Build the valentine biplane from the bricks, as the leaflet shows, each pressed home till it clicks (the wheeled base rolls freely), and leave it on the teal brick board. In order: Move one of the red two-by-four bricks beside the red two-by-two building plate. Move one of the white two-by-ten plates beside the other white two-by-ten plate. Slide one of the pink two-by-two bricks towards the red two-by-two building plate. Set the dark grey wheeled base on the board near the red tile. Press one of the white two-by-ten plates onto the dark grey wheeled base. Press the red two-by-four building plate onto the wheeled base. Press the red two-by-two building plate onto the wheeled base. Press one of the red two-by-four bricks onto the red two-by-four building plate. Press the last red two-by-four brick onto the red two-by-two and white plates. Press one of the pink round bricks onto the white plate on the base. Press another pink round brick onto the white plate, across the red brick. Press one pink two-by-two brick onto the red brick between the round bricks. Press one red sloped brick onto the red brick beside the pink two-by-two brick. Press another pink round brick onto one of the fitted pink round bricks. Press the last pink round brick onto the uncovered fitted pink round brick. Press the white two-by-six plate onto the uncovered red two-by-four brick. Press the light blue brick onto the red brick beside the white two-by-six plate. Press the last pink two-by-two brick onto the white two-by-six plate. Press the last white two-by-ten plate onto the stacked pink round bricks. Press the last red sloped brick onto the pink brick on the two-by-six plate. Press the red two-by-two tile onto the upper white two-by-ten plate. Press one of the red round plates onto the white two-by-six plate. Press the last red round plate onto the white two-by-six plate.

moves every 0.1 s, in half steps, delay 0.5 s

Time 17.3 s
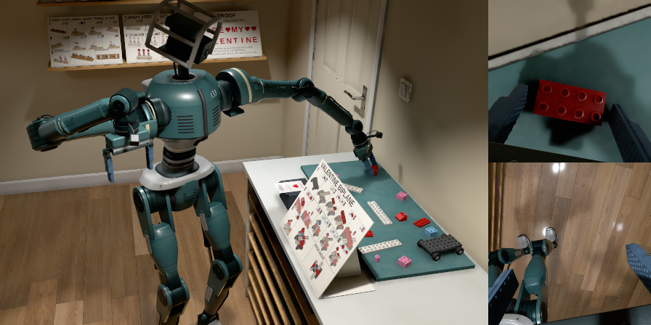C527 R422681583500600500421500438110e358661602 L647778771546587482464500407082e562685772

hold
hold
hold
hold
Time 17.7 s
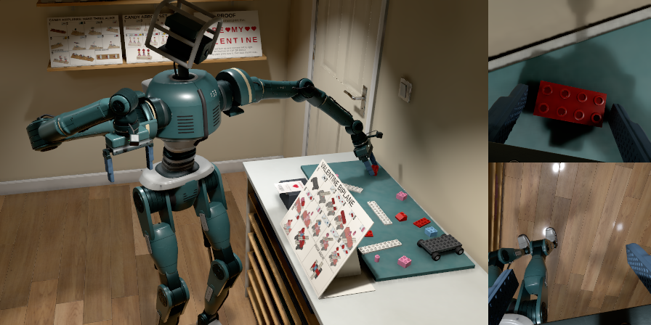C527 R422681582500600500421500438110e358661602 L648778771546587482464500407081e563685772

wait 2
L489488491501498502500
L473476482
L456474471502496499500
L445482462500494500500
L443486456500494500500
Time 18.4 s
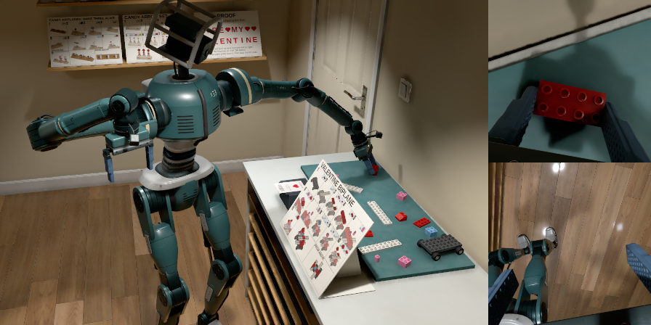C527 R422681582500600500421500438110e358661602 L648778771547586482464500407063e562685772

L448488461500494500500
Re502500499 L452490464500494500500e491464510
L454492465e495468504
L452492464500496500500e493470505
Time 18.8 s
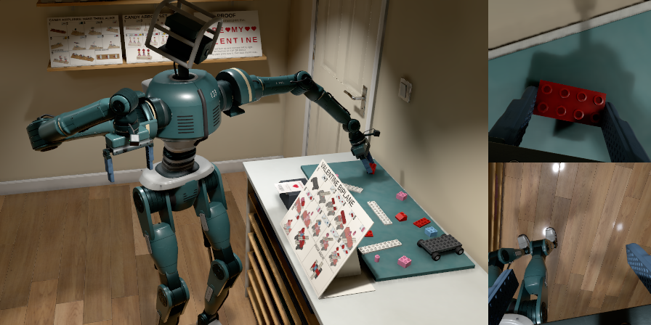C527 R422681582500600500421500438110e358661602 L643774767547587484466501406063e560678778

L448490461498494501500
L447490463500492500500
L446490460500492500500
L441490457500492500500
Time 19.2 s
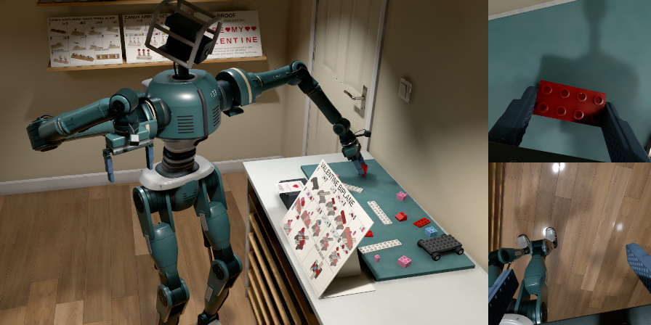C527 R422681583500600500421500438110e358661602 L631771759548586485470501405063e556669783

L444490460500492500500
L460492469500494500500
L476498481500496500500
L489500493
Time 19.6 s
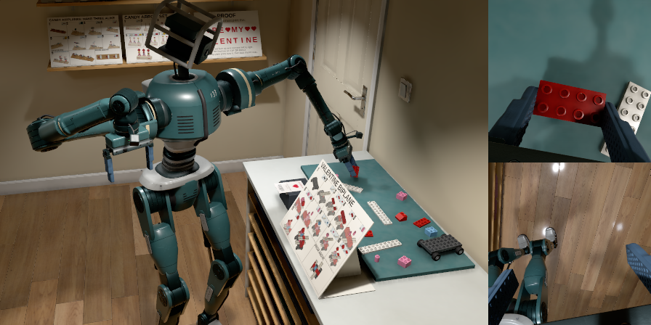C527 R422681582500600500421500438110e358661602 L620769751548587487473500404063e553664785

hold
hold
hold
B503499500
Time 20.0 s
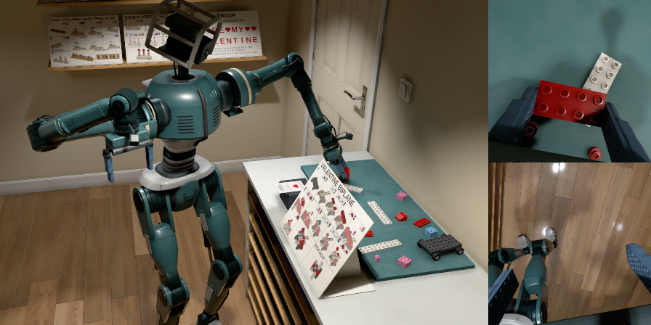C527 R422681582500600500421500438110e358661602 L609767743549586490478501402063e551663787

B510496498
B520491495
B531487492
B542483490
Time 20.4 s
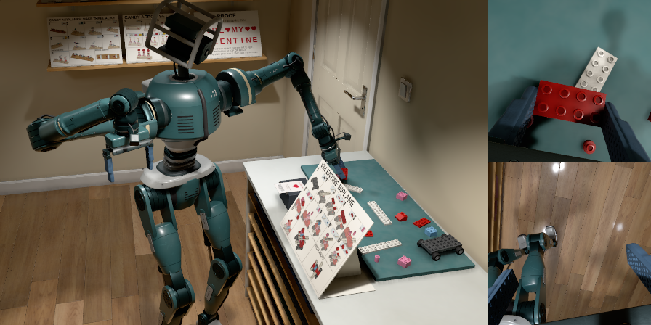C527 R422681582500600500421500438110e358661602 L608767742549586490479501402063e551663787

B550479489
B556477487
B560475486
B561474485
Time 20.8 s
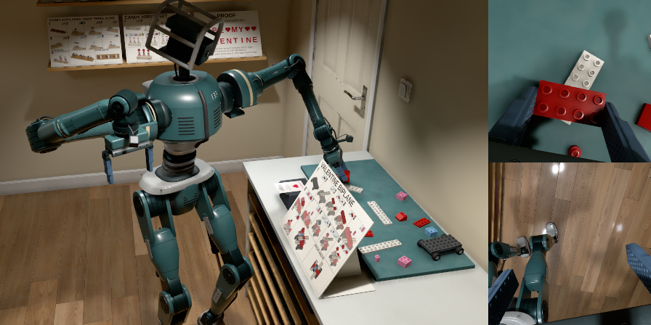C527 R422681577500600500421500439110e358661598 L610767735549586489478500402063e553663782

B561474486
B559475486
B555477487
B549479488
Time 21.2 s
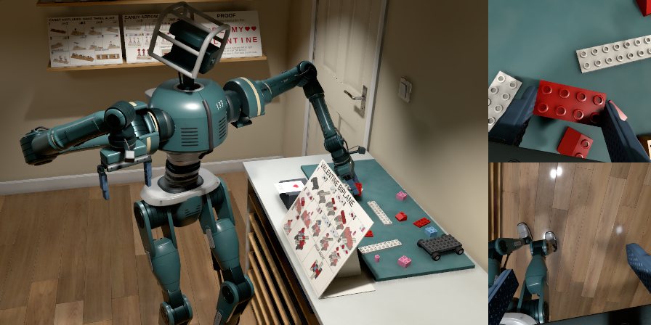C527 R424681555500600500419500442110e361661580 L617767706549586488475500403063e561663758

B542482490
B533486493
B523491495
L501500502498500501500 B511496497
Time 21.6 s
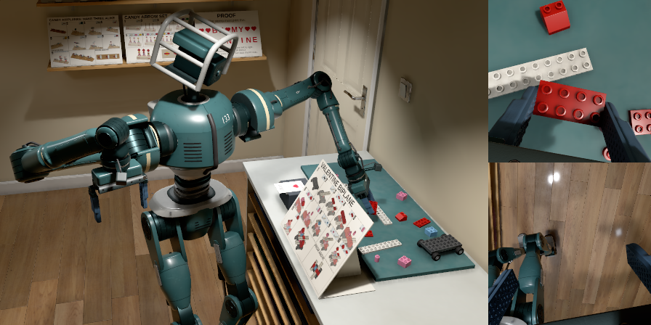C527 R426681529500600500416500445110e363661557 L625767672548587486471501404063e571663725

hold
hold
hold
L499500498
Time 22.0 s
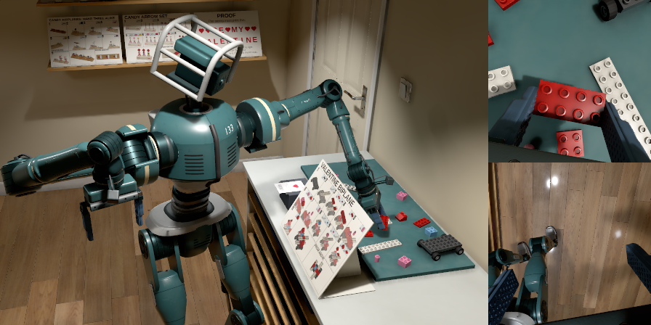C527 R426681512500600500415500448110e364661540 L629767649548587485468501405063e577663702

hold
hold
L501502502
L501512506500504500500
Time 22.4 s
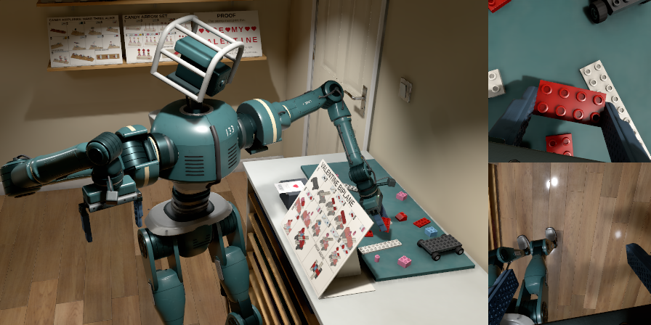C527 R426681511500600500415500448110e364661538 L629767648547587484468500405063e578663699

L502524513500508500500
L504534518500512500500
L505538520500512500500
L502534514500510500500
L502526508
